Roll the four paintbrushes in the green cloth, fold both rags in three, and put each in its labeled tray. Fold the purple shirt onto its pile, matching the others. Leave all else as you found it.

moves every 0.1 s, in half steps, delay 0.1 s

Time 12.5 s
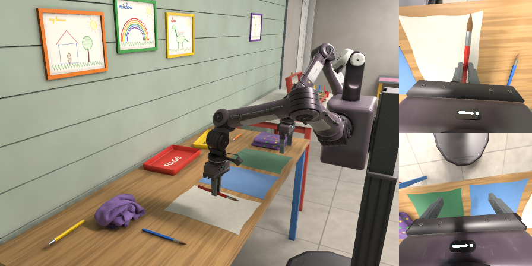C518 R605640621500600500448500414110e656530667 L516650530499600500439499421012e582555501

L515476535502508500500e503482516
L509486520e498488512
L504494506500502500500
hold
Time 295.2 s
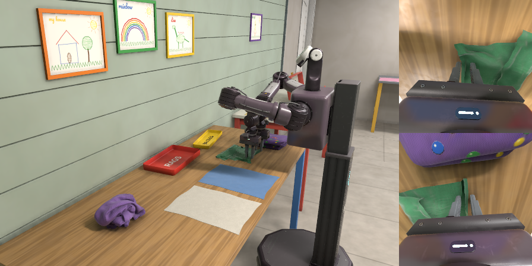C518 R589674705500600500585500448021e628577760 L571674676500600500414500552022e535577618

R502510498 L502508500
hold
hold
hold
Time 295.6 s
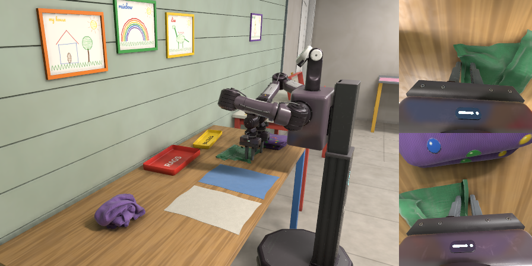C518 R589677705500600500585500448021e627578760 L571676676500600500414500552022e535578619

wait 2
R500498500502500500478 L502500498500500500490
L502500498500500500490
L502500498500500500490
hold
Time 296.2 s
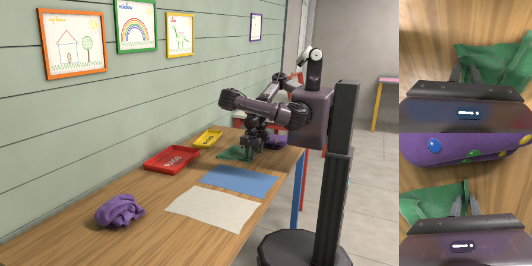C518 R588676705500600501586500448012e627578760 L571676676500600500414500552022e535578619

L500498500
L500498500500500500494
L502498500500500500494
L502498498500500500494
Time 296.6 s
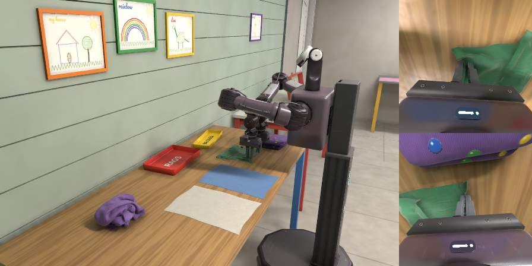C518 R588676705500600500585500448002e627578760 L571676676500600500414500552012e535578619

hold
L500500498500500500495
hold
hold
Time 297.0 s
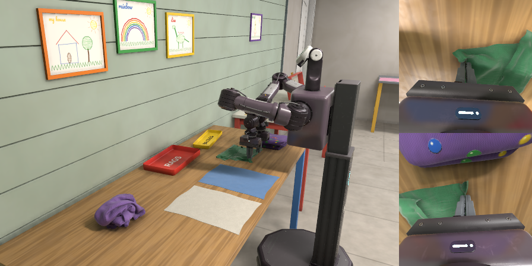C518 R588676705500600500585500448002e627578760 L571676676500600500414500552002e535578619

hold
hold
R498488498 L500488500
R496476500 L496476502
R490466502498498498500 L490466502e506474494
